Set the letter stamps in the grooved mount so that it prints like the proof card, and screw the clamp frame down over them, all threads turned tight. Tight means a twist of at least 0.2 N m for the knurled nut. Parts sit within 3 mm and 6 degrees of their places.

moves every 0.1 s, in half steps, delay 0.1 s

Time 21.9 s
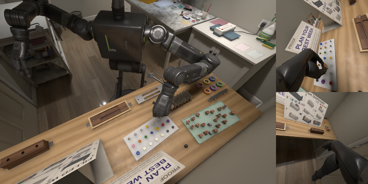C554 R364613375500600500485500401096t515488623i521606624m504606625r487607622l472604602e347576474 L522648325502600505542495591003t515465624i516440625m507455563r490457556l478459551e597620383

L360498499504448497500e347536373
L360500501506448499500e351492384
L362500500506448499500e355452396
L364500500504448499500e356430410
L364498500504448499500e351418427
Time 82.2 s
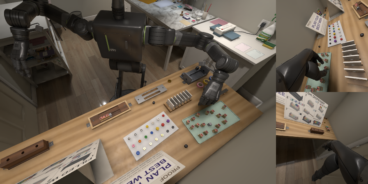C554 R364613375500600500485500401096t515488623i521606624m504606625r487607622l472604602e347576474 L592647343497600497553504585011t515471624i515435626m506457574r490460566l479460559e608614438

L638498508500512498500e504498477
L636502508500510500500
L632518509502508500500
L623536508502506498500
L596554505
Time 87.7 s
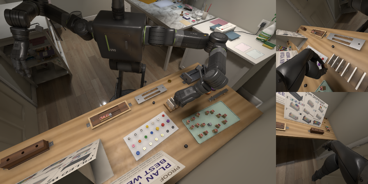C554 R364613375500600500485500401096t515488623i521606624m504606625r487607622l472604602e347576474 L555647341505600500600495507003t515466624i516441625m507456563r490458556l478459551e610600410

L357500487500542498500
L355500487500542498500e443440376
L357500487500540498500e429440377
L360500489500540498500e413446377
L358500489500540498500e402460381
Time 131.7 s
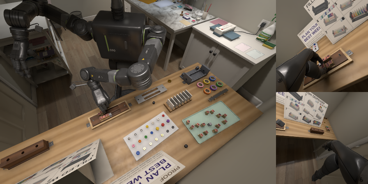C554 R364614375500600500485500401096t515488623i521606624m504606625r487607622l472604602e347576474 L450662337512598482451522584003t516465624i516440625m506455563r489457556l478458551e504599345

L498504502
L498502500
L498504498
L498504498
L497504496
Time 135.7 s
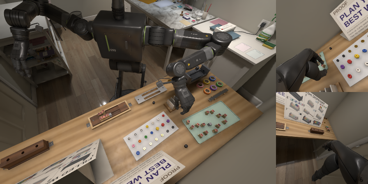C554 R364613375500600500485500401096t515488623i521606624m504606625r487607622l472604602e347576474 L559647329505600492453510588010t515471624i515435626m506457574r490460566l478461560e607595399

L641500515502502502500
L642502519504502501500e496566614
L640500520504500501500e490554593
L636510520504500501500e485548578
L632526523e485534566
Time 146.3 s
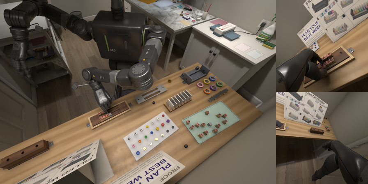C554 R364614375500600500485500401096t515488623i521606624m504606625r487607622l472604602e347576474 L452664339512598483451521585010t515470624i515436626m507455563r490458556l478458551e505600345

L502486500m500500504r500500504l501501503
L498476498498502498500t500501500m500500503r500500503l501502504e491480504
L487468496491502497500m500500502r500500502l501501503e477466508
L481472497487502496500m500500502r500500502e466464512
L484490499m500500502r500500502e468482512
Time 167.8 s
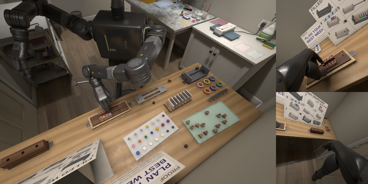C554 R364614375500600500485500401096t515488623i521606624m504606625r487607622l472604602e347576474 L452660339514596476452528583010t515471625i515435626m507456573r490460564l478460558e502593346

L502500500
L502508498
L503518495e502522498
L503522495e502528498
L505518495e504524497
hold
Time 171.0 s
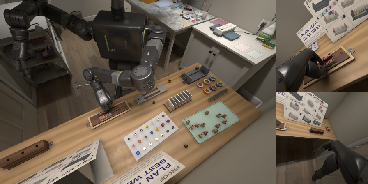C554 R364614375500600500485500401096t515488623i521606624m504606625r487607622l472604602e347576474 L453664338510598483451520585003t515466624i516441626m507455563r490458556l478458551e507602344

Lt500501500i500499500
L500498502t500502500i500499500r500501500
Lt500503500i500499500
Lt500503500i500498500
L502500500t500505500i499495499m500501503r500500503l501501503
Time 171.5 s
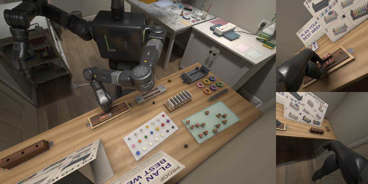C554 R363614375500600500484500401096t515488623i521606624m504606625r487607622l472604602e347576474 L452664339509598483451520585006t515468625i515439627m507456563r490459556l478459551e507602344

Lt500502500i499496499m499501507r500501504
Li500498499r500499505l501502504
Lr500500505l500501505
L502492500m500500502r500500504
L502480500m500500502r500501503e496482501
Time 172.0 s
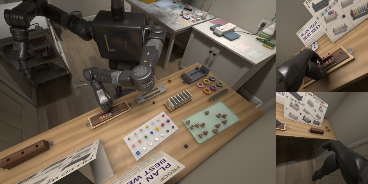C554 R364614375500600500485500401096t515488623i521606624m504606625r487607622l472604602e347576474 L452664339509598483451520585011t515471625i515435626m506457570r490459562l479461556e507602344

L506460499m500500502r500500502l501500502e498462500
L514438498m500500502r500500502e508440499
L537428493502498500500m500500502e528418497
L575432487502496502500m500500502e557390500
L608448481504494501500e587376507
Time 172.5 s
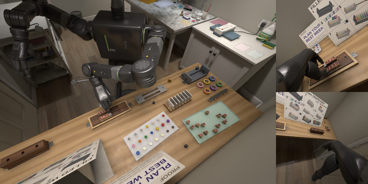C554 R363614375500600500485500401096t515488623i521606624m504606625r487607622l472604602e347576474 L455654338509598483451519585010t515471625i515435625m506457572r490460566l479461559e509591344

L630470479504492501500m500499502e609406507
L636490478506492501500m500499501e612430514
L638496477504492501500e625454516
L636500476505492503500e628474524
L636498478505490503500e639490530
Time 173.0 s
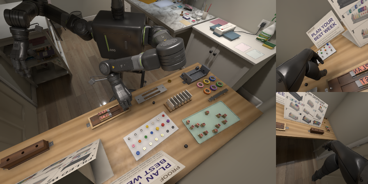C554 R364614375500600500485500401096t515488623i521606624m504606625r487607622l472604602e347576474 L483647333509599486446516583011t515471625i515435625m506457574r490460566l479461559e535570346

L638498477504490501500e644496541
L636498478504492501500e643516552
L636500478504492501500e641526564
L636500476502492502500e638530577
L636500476502492502500
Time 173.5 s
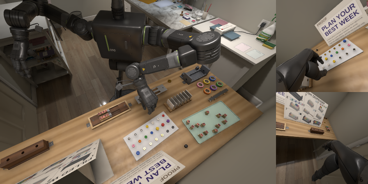C554 R364614375500600500485500401096t515488623i521606624m504606625r487607622l472604602e347576474 L512647329507599490441512580011t515471625i515435625m506457574r490460566l479461559e569571357

L636498476503492504500e622552600
L636500478503492504500e613570608
L638500477502492502500e597574611
L638500477502492502500
L638500475504492501500
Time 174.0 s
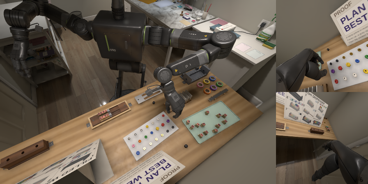C554 R364613375500600500485500401096t515488623i521606624m504606625r487607622l472604602e347576474 L548647323505600494435508576011t515471625i515435625m506457574r490460566l479461559e598584381

L632508476503492504500
L628524477502492502500
L610542480502492502500
L581558486
L549560489
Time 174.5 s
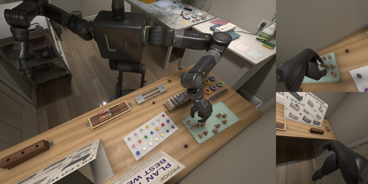C554 R364613375500600500485500401096t515488623i521606624m504606625r487607622l472604602e347576474 L579651318503600497430504571011t515471625i515435625m506457574r490460566l479461559e608596401

L521550494500498500500
L506530497
L498514498
hold
hold
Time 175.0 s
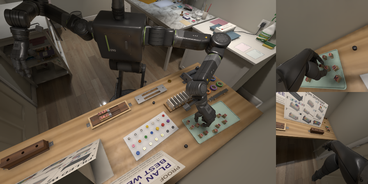C554 R364613375500600500485500401096t515488623i521606624m504606625r487607622l472604602e347576474 L586661317503600497429504570011t515471625i515435625m506457574r490460566l479461559e608597402

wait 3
L497498496
L495498497
hold
hold
L500500498
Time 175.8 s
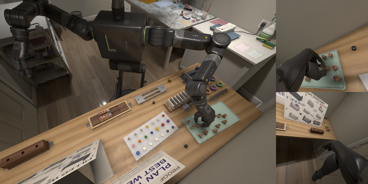C554 R364613375500600500485500401096t515488623i521606624m504606625r487607622l472604602e347576474 L585661317503600497429504570011t515471625i515435625m506457574r490460566l479461559e608597401

hold
L502506498500502500500
L502518498
L504526499500504500500
L502526500
L500518500
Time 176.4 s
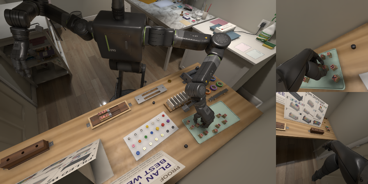C554 R364613375500600500485500401096t515488623i521606624m504606625r487607622l472604602e347576474 L585665317502600497430504571011t515471625i515435625m506457574r490460566l479461559e608597401

hold
hold
L500500498
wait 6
Lt500494500i500505500
hold
Li500505500
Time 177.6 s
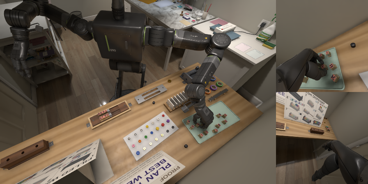C554 R364613375500600500485500401096t515488623i521606624m504606625r487607622l472604602e347576474 L585667317502600497430504572009t515470625i515435626m506457574r490460566l479461559e608597401

Lt500495500i500506500
Lt501496499i501504499
Lt501492497i501508497m500500498r500500498l500499498
Lt501488495i502511495m500500497r500500497l500500497
Lt501488496
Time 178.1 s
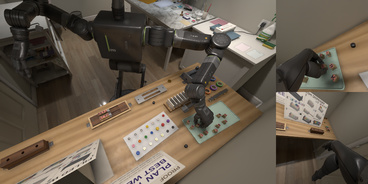C554 R364613375500600500485500401096t515488623i521606624m504606625r487607622l472604602e347576474 L585667317503600497430504572003t515466625i516440626m506456574r490460566l479461559e608597401

L500494500m500500497r500500497l501500497
L500482500i502511497m500500497r500500497
L498460498m500500497l501499498
L492436499m500500497r500500497l500500498
L472422501
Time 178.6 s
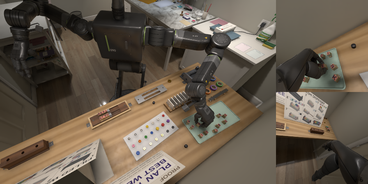C554 R364613375500600500485500401096t515488623i521606624m504606625r487607622l472604602e347576474 L586665317502600497430504572002t515465624i516440625m506456570r490460561l479461555e608598402

L436420507502504502500m500500497r500499497l500500498
L400434510504506501500
L377460514505508503500m500500497l500499498
L364484514505508503500m500500497r499499498
L363498516507510505500e458458414
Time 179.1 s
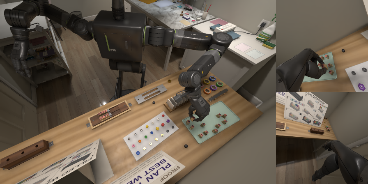C554 R364613375500600500485500401096t515488623i521606624m504606625r487607622l472604602e347576474 L572648319502600498432503573002t515465624i516440625m507456566r491459558l479460553e606594396

L363500516507508505500
L367498516505508503500m500499499r500498499l500499500
L363500518505508503500
L365500516505510505500e416470405
L365500518505510505500e405468409
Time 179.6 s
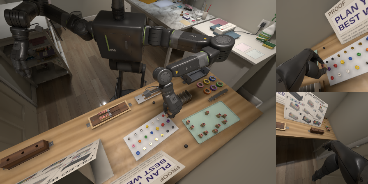C554 R364614375500600500485500401096t515488623i521606624m504606625r487607622l472604602e347576474 L536647324499600502438498578003t515465624i516440625m507455563r490457556l478459551e593585374

L365500516505508505500
L365500518505508505500
L365500516505508505500
L367498518505510503500e382486440
L365498518505510503500
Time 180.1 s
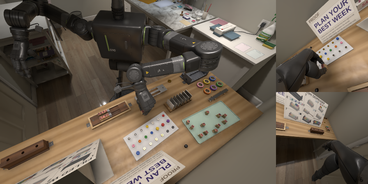C554 R364614375500600500485500401096t515488623i521606624m504606625r487607622l472604602e347576474 L504648328496600506444493582003t515465624i516440625m507455563r490457556l478459551e568580353

L367500518505508503500
L367504518505508505500
L381516515505508505500e386510478
L411530512505506503500
L445540508502504502500t502488496
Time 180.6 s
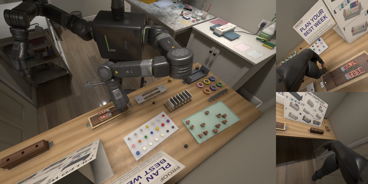C554 R363614375500600500484500401096t515488623i521606624m504606625r487607622l472604602e347576474 L472649333494599510450488586003t515465624i516440625m507455563r490457556l478459551e539580344

L474540505
L494528501
hold
L504502499500500502500
hold
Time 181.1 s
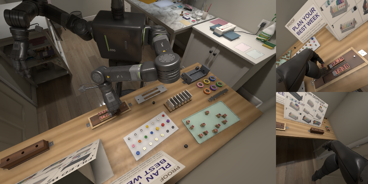C554 R364614375500600500485500401096t515488623i521606624m504606625r487607622l472604602e347576474 L464656334494599511451487586003t515465624i516440625m507455563r490457556l478459551e531584342

hold
hold
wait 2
L504498501
hold
hold
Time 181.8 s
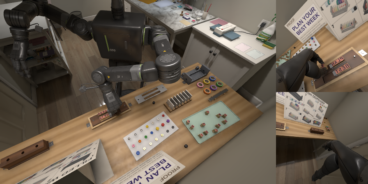C554 R364614375500600500485500401096t515488623i521606624m504606625r487607622l472604602e347576474 L464656334493599512451486586003t515465624i516440625m507455563r490457556l478459551e531585342

hold
L498510500499494496500
L496522503499490494500
L496528503
L500522500500496498500t502489497
L502516500
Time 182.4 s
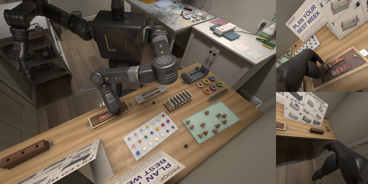C554 R363614375500600500485500401096t515488623i521606624m504606625r487607622l472604602e347576474 L464660334495599511447488584003t515465624i516440625m507455563r490457556l478459551e528587342

L502512500
L502508500
L502506498
L502504498
L502504498498500498500
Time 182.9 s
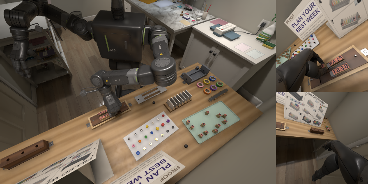C554 R364614375500600500485500401096t515488623i521606624m504606625r487607622l472604602e347576474 L464662334495599511447488584003t515465624i516440625m507455563r490457556l478459551e527588342

L496506503484500491500
L491508508471500483500
L490504510473500485500
L495500505484500493500
hold
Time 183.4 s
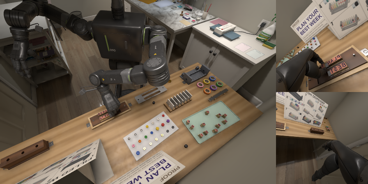C554 R363614375500600500485500401096t515488623i521606624m504606625r487607622l472604602e347576474 L463664334504600498446504584003t515465624i516440625m507455563r490457556l478459551e519589342

hold
hold
Lt501494498i500506498
Lt499500500i500500501
Lt500501500i500499500
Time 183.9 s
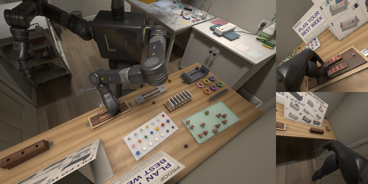C554 R364614375500600500485500401096t515488623i521606624m504606625r487607622l472604602e347576474 L463664334504600495446506584003t515465624i516440625m507455563r490457556l478459551e518589342

Lt500502500i500499500
Lt501502500i500498499
Lt501503500i500497500
Li500497500
Lt500503500m500500502r500500503l500501503
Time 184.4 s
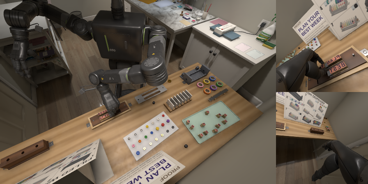C554 R364614375500600500485500401096t515488623i521606624m504606625r487607622l472604602e347576474 L462664334504600495447506584007t515468624i516438626m507455563r490457556l478459551e518589342

Lm500501507r500502506
Lm500501505r500502504
L502492500r500501502l500500502
L502482500m500500502r500500502e500480502
L506460499l500500502
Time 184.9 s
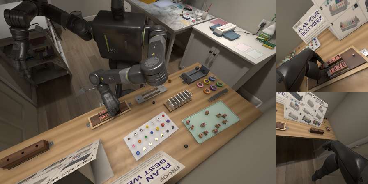C554 R364614375500600500485500401096t515488623i521606624m504606625r487607622l472604602e347576474 L463664334504600495446506584010t515471624i516435626m507456568r490458561l478460554e518589342

L514438500502502500500i499501500m500499503
L539426501502504500500m500500502r500500502l500500502
L575430501500510500500m499500502e583436510
Re500500502 L608448501500514500500m499500502r500500502l501500502e611428519
L628470501500516500500m500500502e631442527
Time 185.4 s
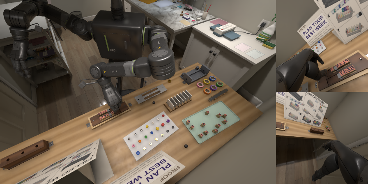C554 R363614375500600500485500401096t515488623i521606624m504606625r487607622l472604602e347576474 L469651335504600496449506586010t515471624i515435626m507456571r490458563l478460557e527579343

L635490502502516500500m500500502r500501501e646474533
L634496500500516500500m500500502r500501501l500501501e652496542
L634498500502516500500e660514557
L635500502502516500500m500500501r500501501
L635500502500516500500
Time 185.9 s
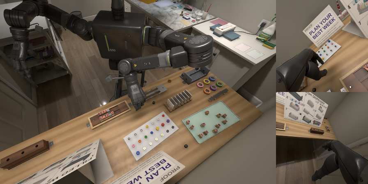C554 R364614375500600500485500401096t515488623i521606624m504606625r487607622l472604602e347576474 L500647335503600495461505592010t515471624i515436626m506456574r490459565l478460559e562572353

L635500502500516500500l501500501
L636500502500516500500
L635500502500516500500
L632500501500518500500
L634500500500518500500
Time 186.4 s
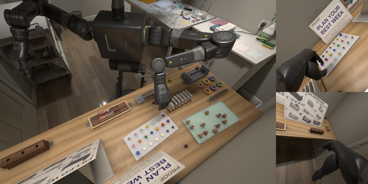C554 R364614375500600500485500401096t515488623i521606624m504606625r487607622l472604602e347576474 L532647336502600496474505596010t515471624i515436626m506456574r490460566l479461560e599585383

L634500500500516500500
L636500500500516500500
L634500500502518500500
L634500500502518500500
L632500501500518498500
